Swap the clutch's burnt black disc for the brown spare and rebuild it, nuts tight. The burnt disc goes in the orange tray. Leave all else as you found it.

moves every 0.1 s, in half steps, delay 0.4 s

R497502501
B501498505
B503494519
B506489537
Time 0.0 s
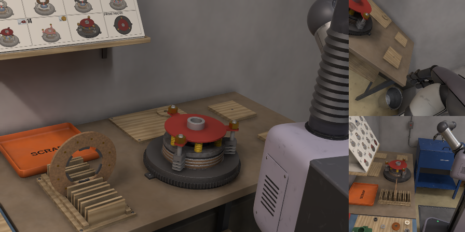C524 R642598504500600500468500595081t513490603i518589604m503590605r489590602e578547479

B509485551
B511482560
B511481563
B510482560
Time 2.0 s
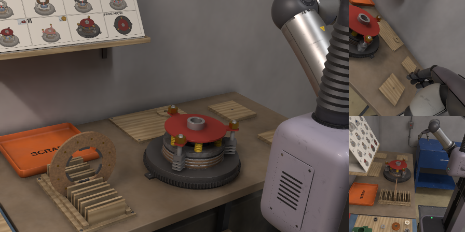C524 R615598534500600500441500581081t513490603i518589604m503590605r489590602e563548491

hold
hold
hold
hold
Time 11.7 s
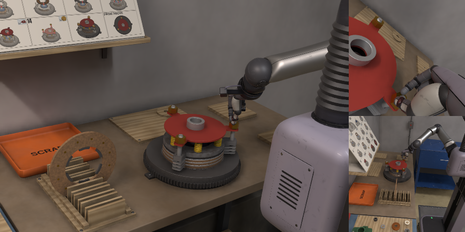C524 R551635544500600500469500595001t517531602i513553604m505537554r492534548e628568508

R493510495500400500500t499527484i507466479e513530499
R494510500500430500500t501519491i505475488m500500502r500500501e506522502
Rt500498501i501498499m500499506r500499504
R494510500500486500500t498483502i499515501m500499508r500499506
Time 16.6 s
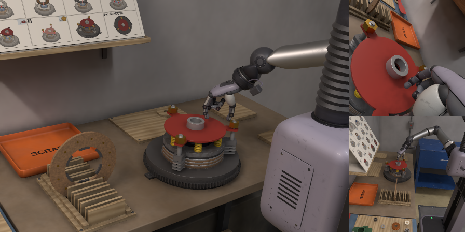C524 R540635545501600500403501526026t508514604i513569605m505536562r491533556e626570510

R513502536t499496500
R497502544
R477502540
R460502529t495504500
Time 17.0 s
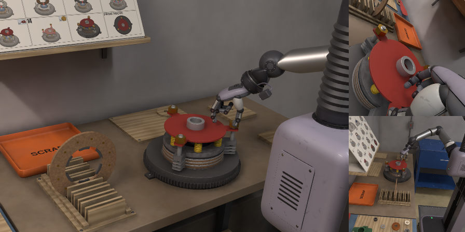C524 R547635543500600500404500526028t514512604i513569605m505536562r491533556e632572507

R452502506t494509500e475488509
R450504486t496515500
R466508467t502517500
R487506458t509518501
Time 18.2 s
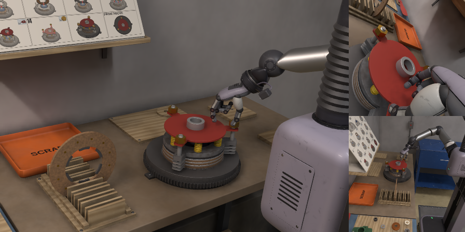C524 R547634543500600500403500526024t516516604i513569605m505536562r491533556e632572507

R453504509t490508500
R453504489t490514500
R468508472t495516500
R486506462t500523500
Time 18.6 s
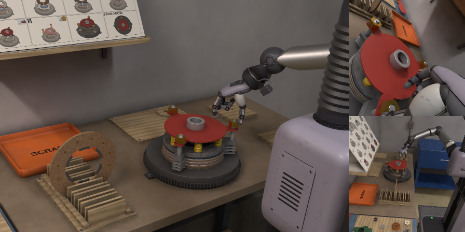C524 R546634548500600499404501527042t518498604i513569605m505536562r491533556e628571509

R504504465t506526500e541504480
R519504475t513527500e552516478
R528504496t517527500e549522481
R525506517t516525498e538524487
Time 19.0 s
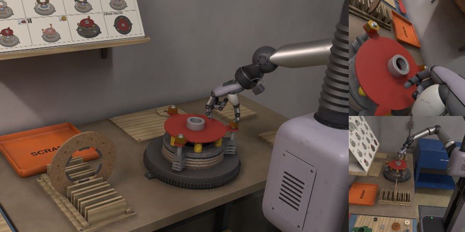C524 R543634544501600500404501526043t498497602i513569605m505536562r491533556e625568509

R513508536t511519497
R497506544t504509498
R479502541t498502500
R463502532t495497502
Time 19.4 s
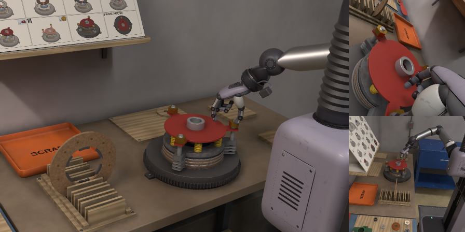C524 R547634543500600500403500526018t517522602i513569605m505536562r491533556e631571507

R458506508t491491503
R459502483t493487503
R476500464t495488502
R495500459t497491501
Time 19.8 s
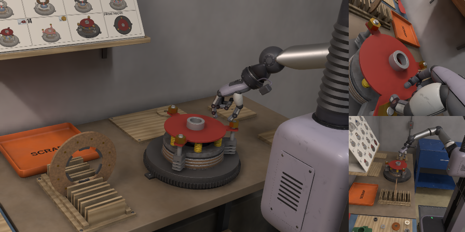C524 R545634549500600499404500526014t520526602i513569605m505536562r491533556e628571509

R516502467
R532504481
R537504500
R534502516
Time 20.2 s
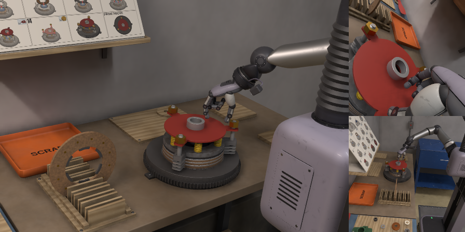C524 R541634544500600500404500526028t513512605i513569605m505536562r491533556e625568509

R532502517
R529502508
R519504501
hold
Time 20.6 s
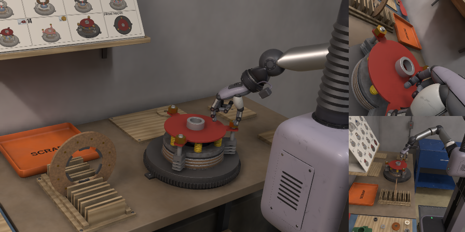C524 R547634543500600500404500526029t513511605i513569605m505536562r491533556e632570507

hold
hold
R485506526
R471510549
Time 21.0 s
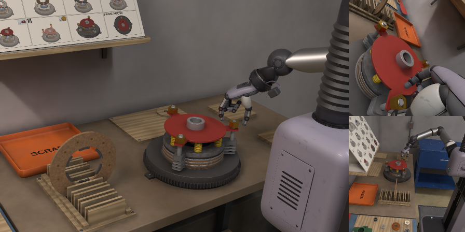C524 R551634543500600500404500526030t513510605i513569605m505536562r491533556e636573505

R458508550
R452506532
R452502506t500504500
R457502484t502506500e484486502
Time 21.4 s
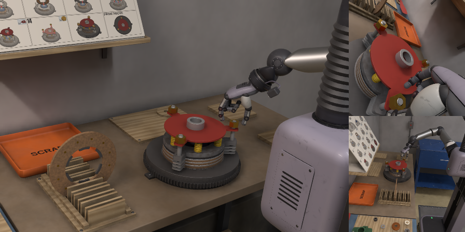C524 R550634547500600500404500526030t513510605i513569605m505536562r491533556e632572507

R471502464t504507500e505488493
R492502456t507506500
R519502460t508501500
R536502476t506497500
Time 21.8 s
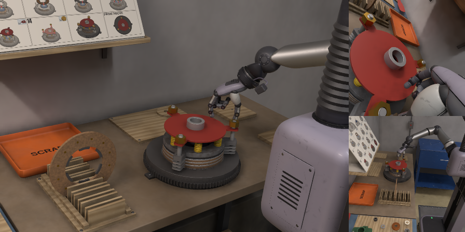C524 R543635550500600500403500526032t507508604i513569605m505536562r491533556e625569510

R539502501t502496500
R534504523t499494501
R517504537t497495501
R497502544t495496500
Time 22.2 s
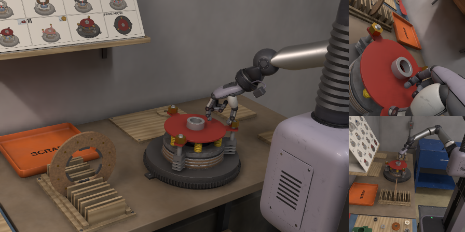C524 R544634543500600500404500526023t516517604i513569605m505536562r491533556e629569508

R477502540t493498500
R461502527t493502500
R453502504t495506500
R455500484t498508500
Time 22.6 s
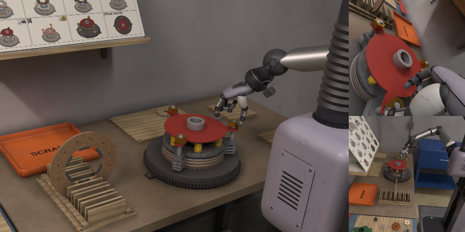C524 R549635547500600499404500526033t518507605i513569605m505536562r491533556e631571508

R471502464t502509500
R492502456t506507500
R516502461t509503501
R534502475t508497501
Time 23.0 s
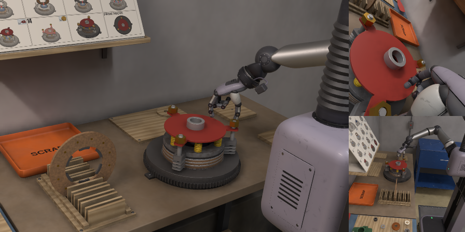C524 R542634549500600500403500526031t505509604i513569605m505536562r491533556e625569510

R539504499t506494501
R537506522t502490501
R519504538t498489501
R501504546t495491500
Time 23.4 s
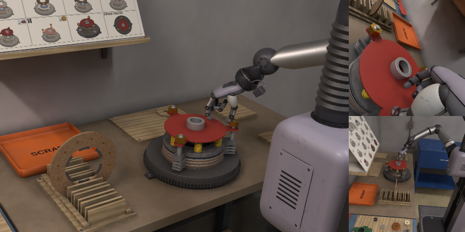C524 R544634543500600500403500526020t514520604i513569605m505536562r491533556e628568508

R479502541t493495500
R461502527t492500500
R453502504t493504500
R455500484t496508500
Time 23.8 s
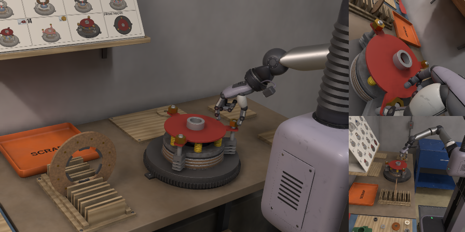C524 R548634548500600499404500526035t518505605i513569605m505536562r491533556e630570508

R473502465t501508500e503488493
R494502456t505506500
R518502462t507501500
R535502478t505497500
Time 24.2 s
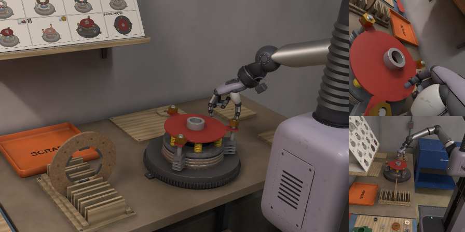C524 R542634550500600500403500526034t506506604i513569605m505536562r491533556e624568510

R539504501t503495501
R537504520t500495501
R534504518t498496500
R528502510t497498500
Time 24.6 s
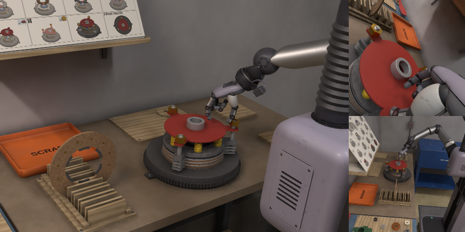C524 R544634543500600500404500526025t514515604i513569605m505536562r491533556e628568508

R518504499
Rt499500500
hold
Rt500501500
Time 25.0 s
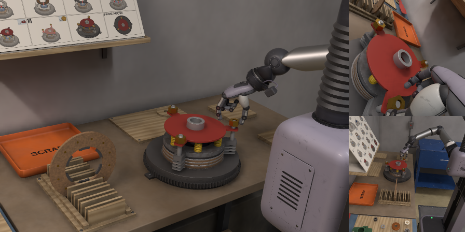C524 R551634545500600500404500526030t514510604i513569605m505536562r491533556e634571506

R497502503
hold
hold
hold
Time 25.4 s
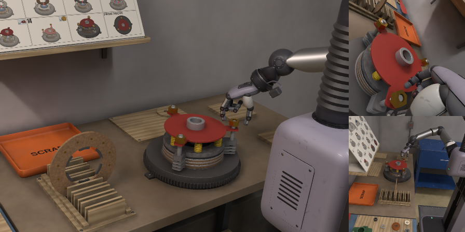C524 R552634545500600500403500526030t513510604i513569605m505536562r491533556e635572505

R497502503500514500500
R495502502500530500500
R495502502500550500500e483434478
R495502502500564500500
R495502502500572500500e435380463
R496502500500576500500e439406469
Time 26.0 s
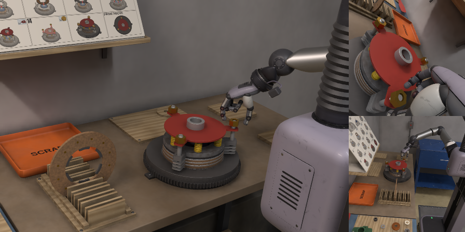C524 R552634545500600500406500533030t513510604i513569605m505536562r491533556e635570505

R496502498499576502500e467456484
R497502501499582502500e479484498
R497502503501592503500
R494502504502590501500
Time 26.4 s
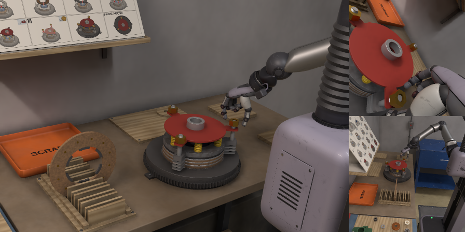C524 R552634545501600500426501568030t513510604i513569605m505536562r491533556e625553501

R493502501502562501500
hold
hold
Rt500505500i500495500
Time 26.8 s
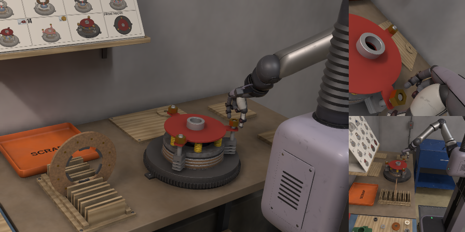C524 R552634545500600500469500595030t513510604i513569605m505536562r491533556e618550502

hold
Rt500505500i500495500
Rt500504500i500496500
Rt500504500i500496500
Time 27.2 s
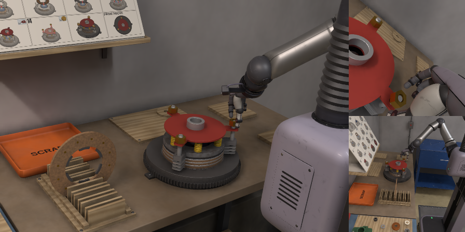C524 R552634545500600500482500598028t513511604i513567605m505536562r491533556e615549502

Rt500504500i500496500
Rt500504500i500496500
Rt500504500i500496500
Rt500504500i500496500
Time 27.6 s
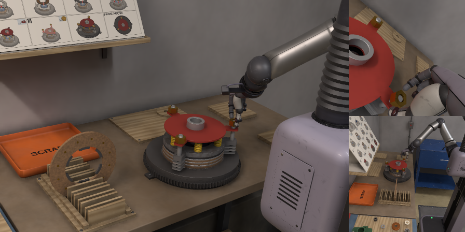C524 R552634545500600500482500598020t513517605i513561605m505536562r491533556e615549502

Rt500504500i500496500
Rt500505500i500496500
Rt499502499i500498499
Rt500509498i501492498m500500498r500501498
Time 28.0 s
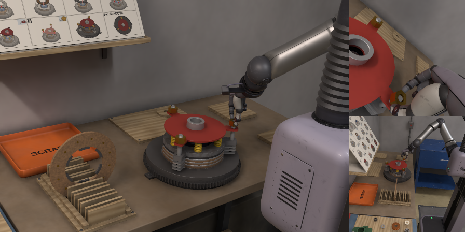C524 R552634545500600500482500598013t513521605i513557605m505536562r491533556e615549502

Rt501515495i502486495m500500497r500500497
R497502501500484500500t501516495i502484495
R497502501500442500500t501517495i502484495m500500497r500500498e557516489
R497504501499408497500r500500498
R499504502501400498500t502516495m500500497r500500498e555510482
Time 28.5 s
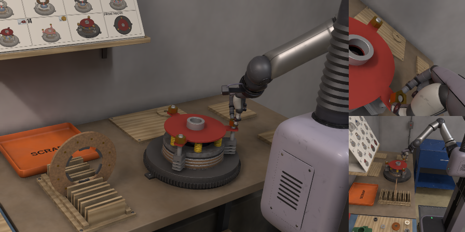C524 R552634545500600500482500598010t513523604i513555605m505536561r491534554e615549502

R497502503502410501500r500500498e552522489
R497502503502418501500e574568505
R497502503502416501500t501516495m500500498r500501498e591620520
R497502503500410500500e581642525
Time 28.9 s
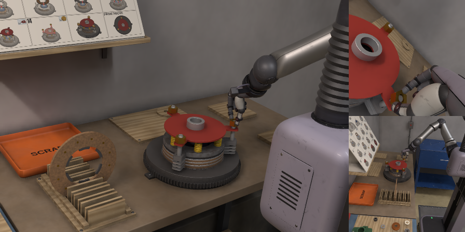C524 R552634545501600499449501586009t513524604i513555605m505537558r491534552e622552501

R498500504500414500500e550618521
R498490504500440500500m500501498r500501498
R499480502e517538501
R497472501
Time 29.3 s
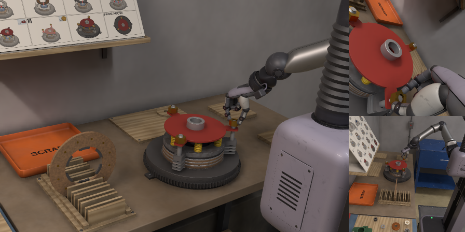C524 R552634545500600500413500550009t513524604i513555605m505537555r491534549e634568504

R497472501
R497482503
hold
hold
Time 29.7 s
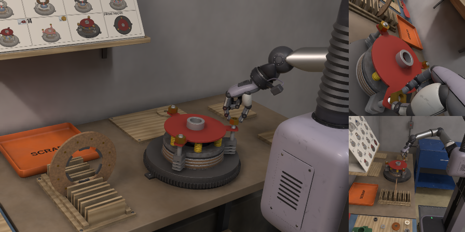C524 R552632545500600500402500519010t513524604i513555605m505537553r491535547e637577506

R497502501500498500500
hold
hold
hold
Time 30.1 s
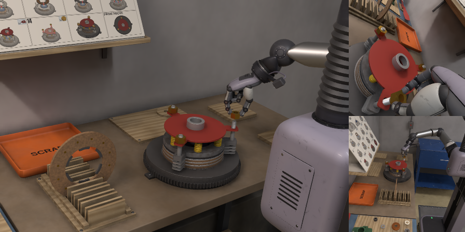C524 R552628545500600500402500519010t513524604i513555605m505538553r491536547e637576506

R518500499500508500500
R542498498500518500500
R570500494500528500500
R584510491500534500500
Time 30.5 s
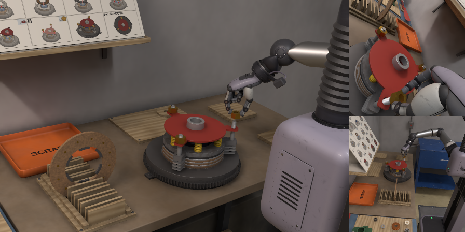C524 R552628545500600500402500518010t513524604i513555605m505538553r491536547e637576506

R574542494500530500500e558628448
R553578498499522497500e542606450
R532606500
R515614500501506498500
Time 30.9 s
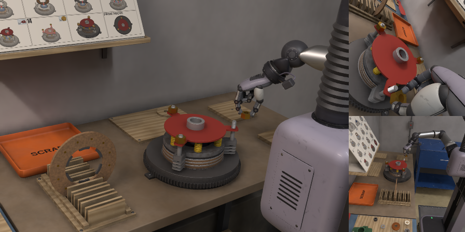C524 R563628544499600500405499531010t513524604i513555605m505538553r491536547e647588500

R506616500
R502610501
R501594503
R499574502
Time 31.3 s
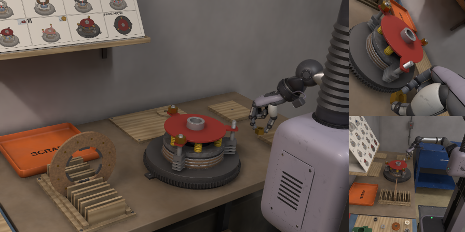C524 R570643543500600500409500541010t513524604i513555605m505538553r491536547e652601494

R497556501
R496546500
R495530502
hold
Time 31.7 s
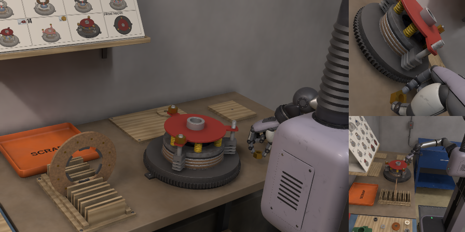C524 R572660543500600500409500541010t513524604i513555605m505538553r491536547e651601494

hold
hold
R495504502
hold
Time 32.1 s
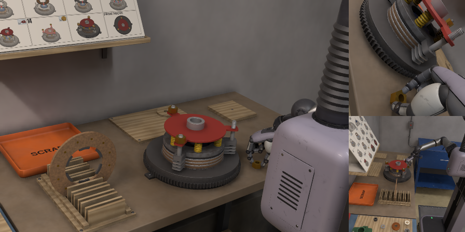C524 R572665543500600500409500541010t513524604i513555605m505538553r491536547e650599496

R492506503
hold
hold
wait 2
Rt500508498i502492498
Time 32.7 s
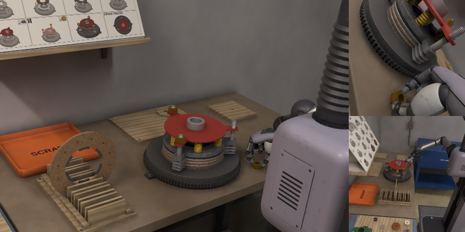C524 R572665543500600500409500541010t513524604i513555605m505538553r491536547e650598496

Rt500499500i500499500
Rt500498500i500501500
Rt500498500i499503500
Rt500497500i500504500
Rt500492500i500507500m500499502r500499502
Rt500493500m500500505r500499504
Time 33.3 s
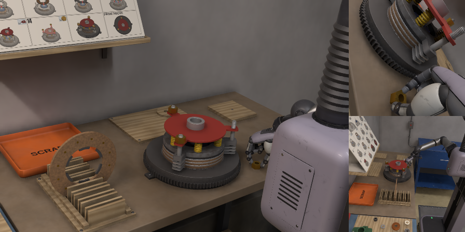C524 R572665543500600500409500541013t513521605i513556605m505538553r491536547e650598496

Ri500504500m500499506r500499505
Rm500500505r500499505
Rm500500504r500499504
R495496502m500500503r500500503
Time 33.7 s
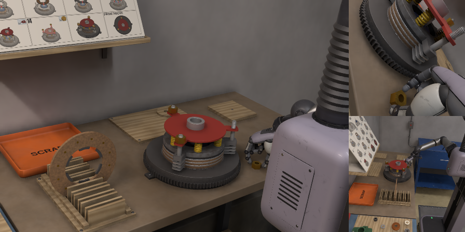C524 R572665543500600500409500541022t513516605i512563605m505537555r491535549e650598496

R495484502
R495468502
R495458502
R495440502
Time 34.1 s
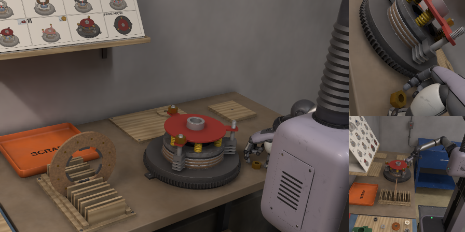C524 R572665543500600500409500541024t513514604i512564605m505537561r491534555e650598496

R495420502
R495398502
R496386500
R486382503498504499500t500499500i500501500
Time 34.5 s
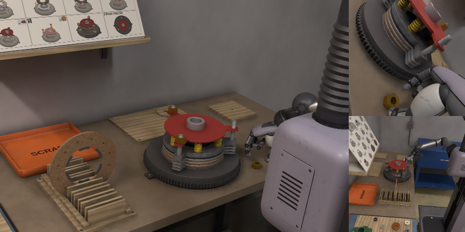C524 R571658543500600500409500541024t513514604i512564605m505536562r491534555e652601494

R470386509498512499500
R443406518498524499500i500501500
R412438529500540500500
R390468537500550500500
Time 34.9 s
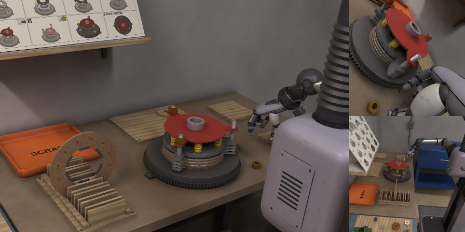C524 R571638543500600500409500542024t513514604i512564605m505536562r491534555e652601493

R379490541500556500500
R375502541502558501500
R375506541501558503500
R373508541501558503500
